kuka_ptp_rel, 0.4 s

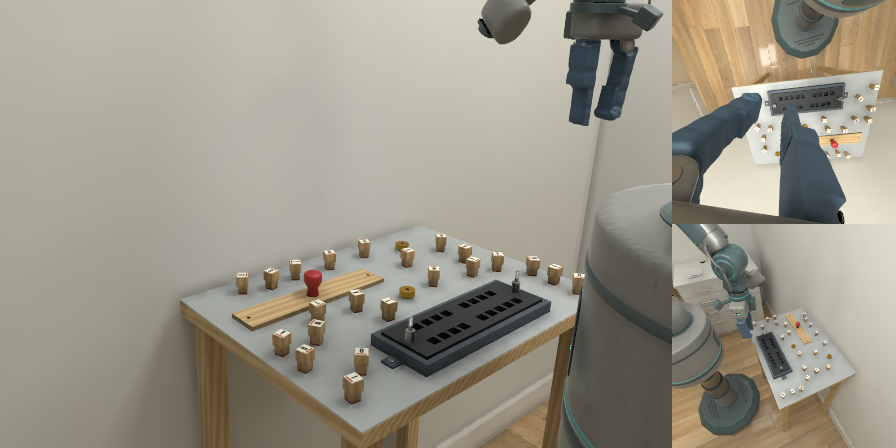R joints 41 9 135 -1 35 -10, 297 -236 346, -1 -1 -100, 51 86 -1, 29. Torso joints 358. Camera -35 643 494, 63 -70 -34, -74 -67 2

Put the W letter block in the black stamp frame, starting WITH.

PTP_REL {A1 -16.83, A2 1.11, A3 -3.31, A4 -0.17, A5 1.99, A6 28.47}
